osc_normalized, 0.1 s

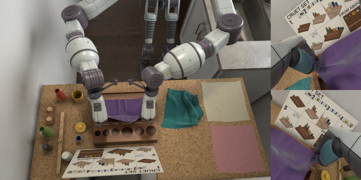R 905 -421 154, 1 1 -100, 100 4 1, 0, tips 17 46 153, 30 59 153, 6 62 154. L 889 -206 135, 0 0 -100, -100 -2 0, 0, tips 19 -51 154, 31 -64 155, 5 -62 154. Base. Camera 1215 -303 1214, -40 4 -91, 3 100 3

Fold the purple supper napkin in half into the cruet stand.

[-0.013, -0.004, -0.054, 0.009, -0.017, 0.000, 1.00, 0.000, 0.000, 0.000, 0.000, 0.000, 0.000, 0.000, 0.000, 0.000, -0.003, -0.007, -0.051, 0.005, -0.030, 0.000, 1.00, 0.000, 0.000, 0.000, 0.000, 0.000, 0.000, 0.000, 0.000, 0.000, 0.000, 0.000, 0.000]
